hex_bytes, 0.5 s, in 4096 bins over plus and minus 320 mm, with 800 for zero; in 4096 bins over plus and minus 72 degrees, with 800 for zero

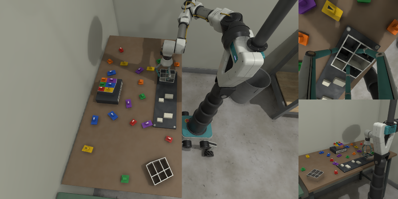R 123 1031 812, 0 100 0, 100 0 -9, 61, tips 0 -43 199, 29 17 199, -30 16 199. Base. Camera 1946, 0 86 50, 100 0 0

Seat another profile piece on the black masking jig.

70075969F8038055D38828007E480484A8278007BB82C801800800800
